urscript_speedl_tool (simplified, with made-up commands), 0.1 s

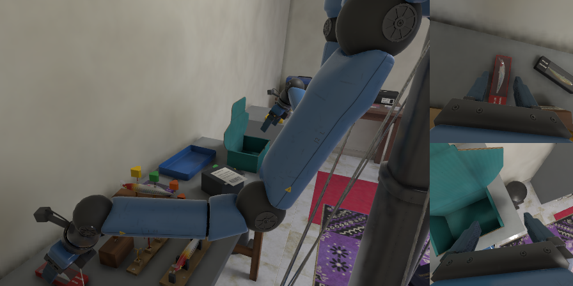R 274 411 1251, -33 89 32, 62 -6 78, 94. L -335 519 489, -53 82 22, 37 0 93, 54. Base. Camera 1402, 1 38 93, 100 -4 0

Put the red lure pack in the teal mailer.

right: speedl(in_tool([0.000, 0.000, 0.000, 0.00, 0.00, 0.00]), a=5)
right: rq_move(0)
left: speedl(in_tool([-0.019, -0.003, 0.078, 0.00, 0.00, 0.00]), a=5)
left: rq_move(107)
set_base([0.000, 0.000, 0.00])
